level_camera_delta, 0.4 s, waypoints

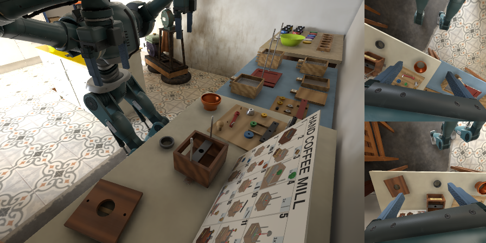R -196 204 486, 0 100 0, 36 0 93, 110. L 6 177 820, 0 100 0, 36 0 93, 110. Base. Camera 512, -1 62 79, 100 2 0

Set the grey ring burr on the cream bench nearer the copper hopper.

R500500500 L500500500 B502448536
